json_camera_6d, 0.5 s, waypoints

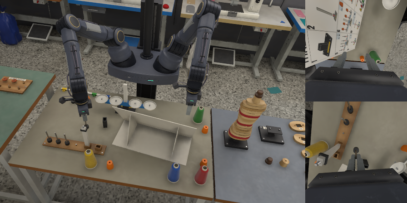R -357 87 1236, -7 72 69, -33 -67 66, 6. L 185 34 1215, -6 71 70, 15 -69 71, 60. Base. Camera 1099, 6 -71 -70
{"right": {"position": [-0.357, 0.087, 1.236], "rotation": [-0.941, 0.186, -0.282, -0.332, -0.672, 0.662], "gripper": 0.006}, "left": {"position": [0.185, 0.034, 1.215], "rotation": [-0.987, -0.147, 0.060, 0.146, -0.687, 0.712], "gripper": 0.060}, "base": [0.000, 0.000, 0.000]}

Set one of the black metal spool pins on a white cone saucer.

{"right": {"position": [-0.290, 0.003, 1.299], "rotation": [-0.554, 0.557, -0.619, -0.830, -0.424, 0.361], "gripper": 0.000}, "left": {"position": [0.186, 0.034, 1.215], "rotation": [-0.987, -0.147, 0.060, 0.146, -0.688, 0.711], "gripper": 0.060}, "base": [0.000, 0.000, 0.000]}
